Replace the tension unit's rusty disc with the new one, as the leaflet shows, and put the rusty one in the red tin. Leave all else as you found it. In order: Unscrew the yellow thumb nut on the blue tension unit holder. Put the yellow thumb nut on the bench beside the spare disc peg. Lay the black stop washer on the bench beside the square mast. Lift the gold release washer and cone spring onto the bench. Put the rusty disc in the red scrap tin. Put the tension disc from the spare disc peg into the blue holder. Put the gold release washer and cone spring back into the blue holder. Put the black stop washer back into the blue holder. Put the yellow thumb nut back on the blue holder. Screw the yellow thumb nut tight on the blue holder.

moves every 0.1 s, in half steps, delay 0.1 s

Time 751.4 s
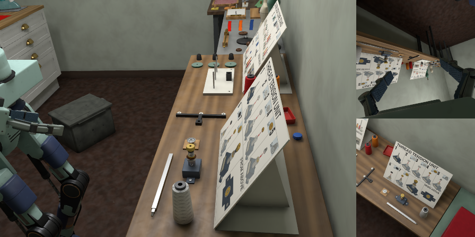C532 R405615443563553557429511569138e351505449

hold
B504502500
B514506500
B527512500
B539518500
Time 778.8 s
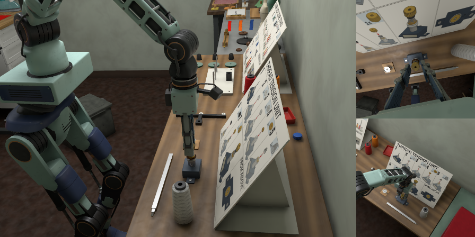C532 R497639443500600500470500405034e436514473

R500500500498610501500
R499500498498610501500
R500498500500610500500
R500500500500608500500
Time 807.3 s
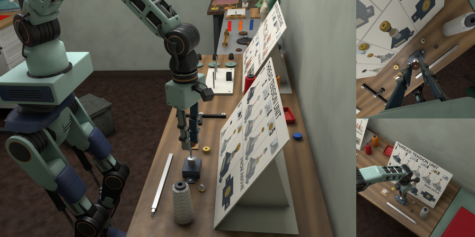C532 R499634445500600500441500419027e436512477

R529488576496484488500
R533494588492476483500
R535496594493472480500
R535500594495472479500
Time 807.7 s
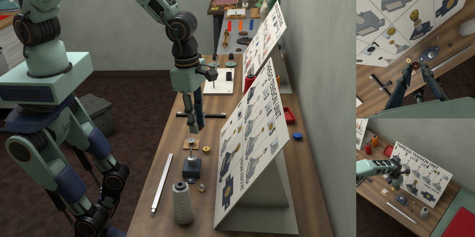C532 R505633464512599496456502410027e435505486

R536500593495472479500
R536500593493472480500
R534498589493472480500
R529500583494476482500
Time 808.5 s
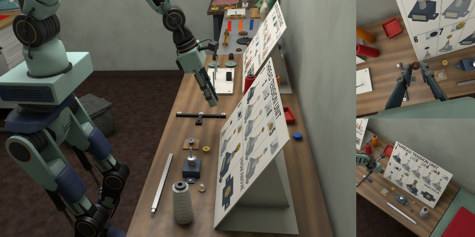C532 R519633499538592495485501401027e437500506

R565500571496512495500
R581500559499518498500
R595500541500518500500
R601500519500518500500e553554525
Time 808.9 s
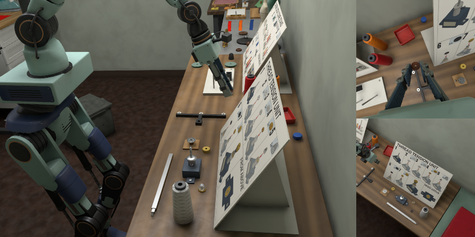C532 R536633512538592490474500403027e447507521

R604500503499518498500e553560511
R604502490500514497500e553566501
R604508483500506497500e554574489
R600520481e554584482
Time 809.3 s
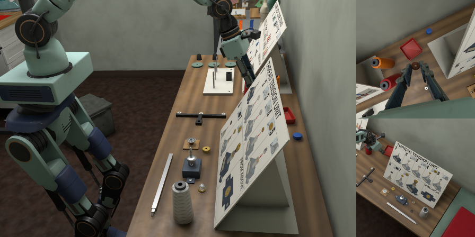C532 R558633511537592486464500407027e459522521

R595538480e553600481
R575554484
R549568489
R525564494
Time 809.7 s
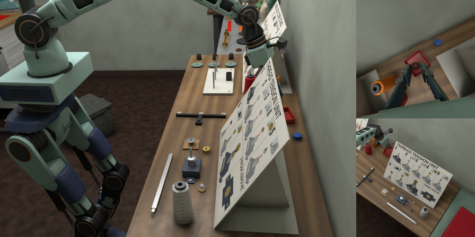C532 R575644508537592486464500407027e469544518

R510548497
R502524499
hold
hold
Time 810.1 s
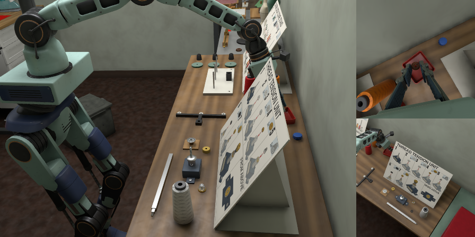C532 R576651508538591486465500406027e470549518

hold
hold
R496504495
R491508492
R492518493
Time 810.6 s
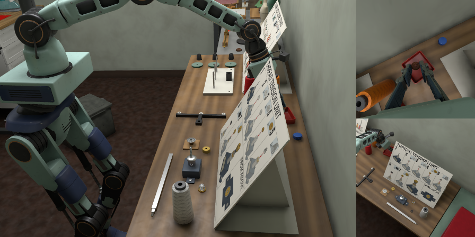C532 R575651507538591486465500406027e470548518

R496526498
R497524500
R500514500
R500508500
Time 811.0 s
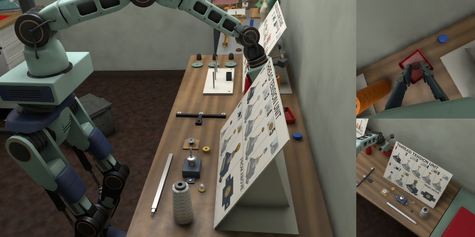C532 R574656507538591486465500406027e471550518

R500504500
hold
hold
R500500500500500500510
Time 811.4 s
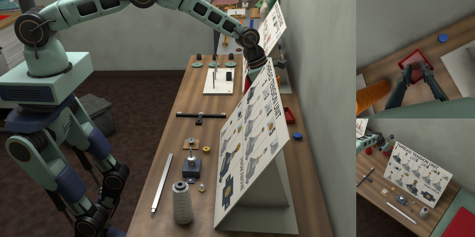C532 R574656507538591486465500406027e471551518

R500500500500500500508
hold
hold
R500498500
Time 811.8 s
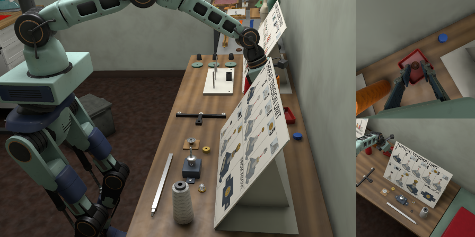C532 R574656507538591486465500406035e471551518

R500490500
R500476500
R498454501
R497434502500500500503
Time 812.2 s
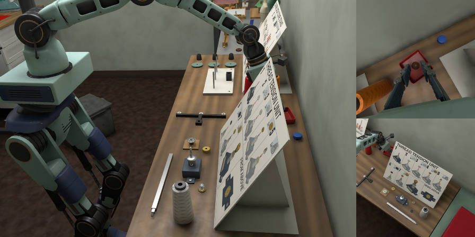C532 R574651507538591486465500406035e470547518

R483418508
R466414511
R442430518
R423452524
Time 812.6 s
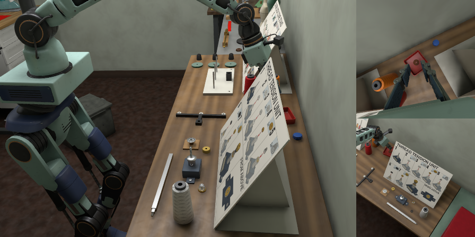C532 R567634509539591486465500406038e463529520

R409478525500494503500
R404492519500488503500
R402500505500486503500
R403500490501486502500
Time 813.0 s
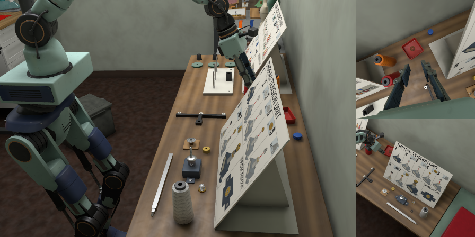C532 R547631513539591488472500404038e451512522

R410500472502488503500
R419500461503492508500
R436502458505500514500
R448502457506506515500
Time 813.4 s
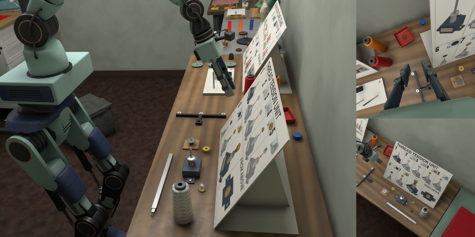C532 R529631506536593492477501403038e443503513

R453502457506510515500
R455500456506510515500
R456502458506510515500
R454502455506510515500
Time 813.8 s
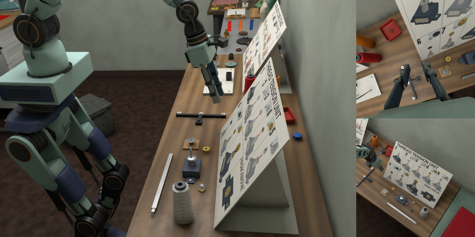C532 R519631496526597494470502405038e439502506

R450500453506516515500
R445502446506522518500
R440510442507526520500
R440522442507526520500
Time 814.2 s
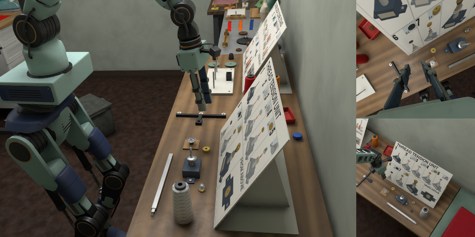C532 R507632485512599496456502410038e437501500

R447542449507526520500e515524464
R457562459506524518500
R475570476503516510500
R488566491501506504500
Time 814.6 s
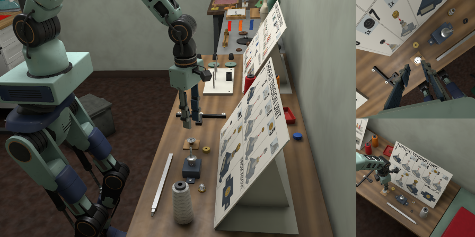C532 R498644476500600500441500419038e442508493

R499546498
R502526499
R500512500
hold
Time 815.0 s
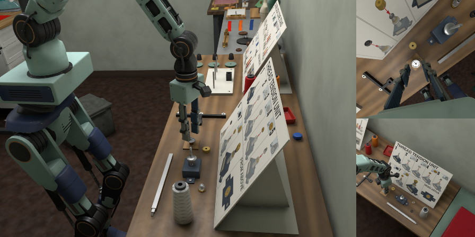C532 R498651476500600500441500419038e446512492

hold
hold
R500506500
R500512500
R500514500
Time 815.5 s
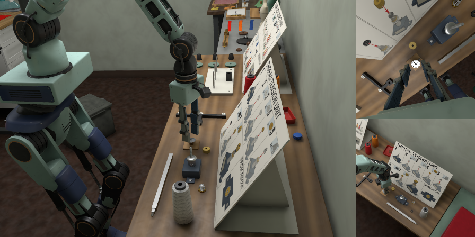C532 R498652476500600500441500419038e447513491

R500514500
R499512498
R500508500
R500504500
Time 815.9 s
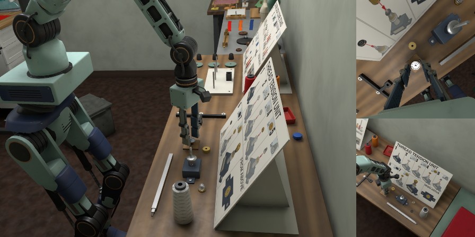C532 R498655476500600500441500419038e448515491

hold
R500500500500500500483
R500500500
hold
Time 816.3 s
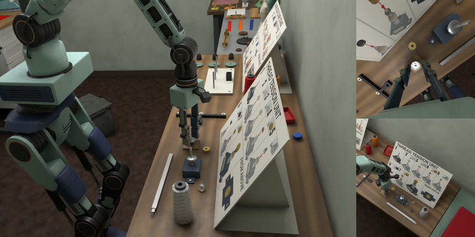C532 R498655476500600500441500419029e448515491

hold
hold
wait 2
R500492500500500500490
R500482500
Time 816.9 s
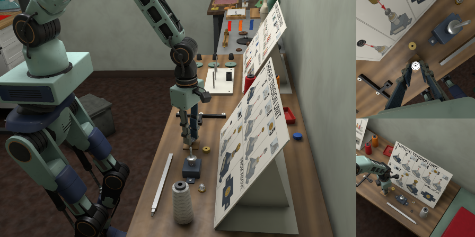C532 R498655476500600500441500419027e447514491

R500466500
R500452497
R500434490
R500424480
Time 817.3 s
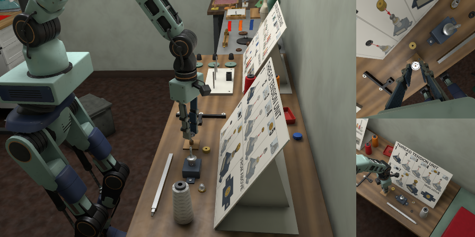C532 R498646476500600500441500419027e443509493

R501432457
R498452434
R500476416
R499492408
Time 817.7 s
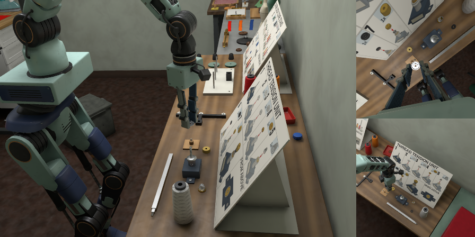C532 R498633465500600500441500419027e437506488

R497502412
R498504420
R500506440
R500510460
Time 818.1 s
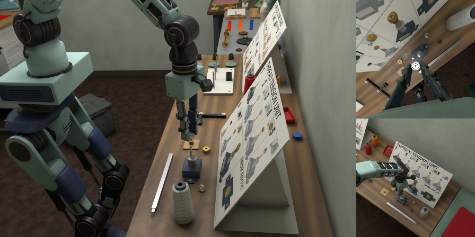C532 R498633447500600500441500419027e437511480

R500514480
R500512493
hold
R500502500
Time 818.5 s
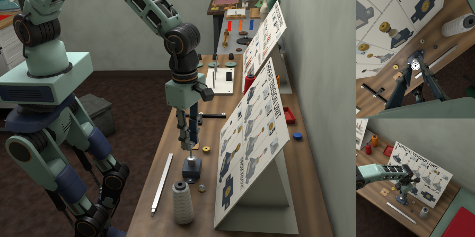C532 R498636443500600500441500419027e438512478

hold
hold
R498504501
R498508501
R500510500
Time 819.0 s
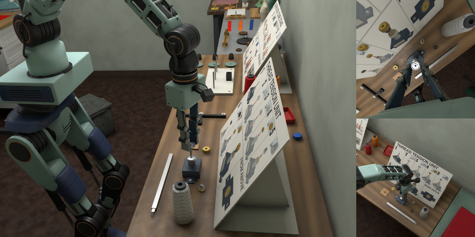C532 R498636443500600500441500419027e439513478

R500508500
R500504500
hold
hold
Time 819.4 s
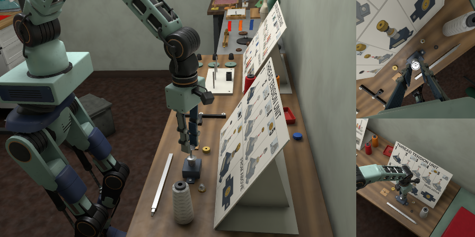C532 R498638443500600500441500419027e439513478

R500506500
R500514500
R500520500
R500522500
R500524500
